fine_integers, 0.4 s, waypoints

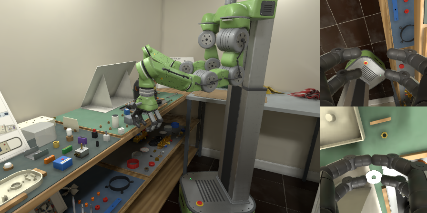R 466 -354 914, 1 -1 -100, -76 65 -1, 0, tips 18 -9 130, 18 4 130, -18 18 130, -18 -19 130. L 495 389 883, 1 -2 -100, 71 -71 2, 35, tips 18 26 131, 18 -25 131, -18 -26 131, -18 25 130. Base. Camera 525 1252 1248, -10 -95 -29, -100 9 2
46591,-35398,91357,-13011,28484,-180,0,1848,-890,13010,1842,388,13028,-1842,1840,13036,-1842,-1862,13036,49528,38947,88346,28797,11897,21,3492,1837,2586,13094,1842,-2506,13063,-1842,-2567,13058,-1842,2541,13037,0,0,0

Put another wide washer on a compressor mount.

47933,-25376,88947,-22795,21608,108,20,1848,-699,12882,1842,115,12903,-1842,1532,12882,-1842,-1556,12883,49526,38944,88342,28791,11896,46,3562,1837,2580,13094,1842,-2529,13070,-1842,-2576,13049,-1842,2502,13088,2,-3,0
